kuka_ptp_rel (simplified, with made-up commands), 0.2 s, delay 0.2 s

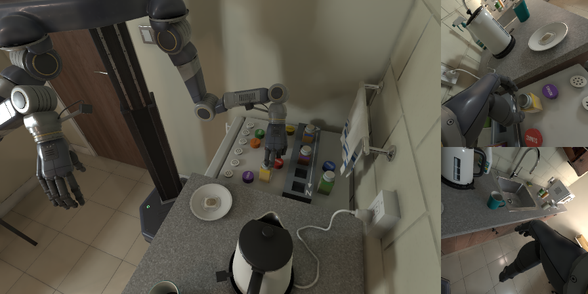R joints 52 63 -78 127 40 -97 59, 425 -159 302, 0 0 -100, 100 0 0, 96, tips 15 -12 123, 21 106 124, 4 106 125, -13 107 122, -28 104 102. L joints 56 20 -4 86 38 -98 -73, 394 439 128, 0 1 -100, -88 48 0, 49, tips 15 -15 124, 24 -79 126, 6 -79 126, -10 -40 64, -22 -40 58. Torso joints 749. Base. Camera 910 113 791, -68 18 -71, 32 94 -7

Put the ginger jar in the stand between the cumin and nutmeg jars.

R: PTP_REL {A1 0.05, A2 -0.01, A3 0.00, A4 0.01, A5 0.01, A6 0.02, A7 -0.03}
L: PTP_REL {A1 0.03, A2 -0.05, A3 0.00, A4 -0.16, A5 -0.02, A6 0.15, A7 -0.15}
L: GRIP(49.6)
L: SET_ring({ring_x 0.0, ring_y 0.0, ring_z 1.1})
L: SET_little({little_x 0.3, little_y 0.9, little_z 1.3})
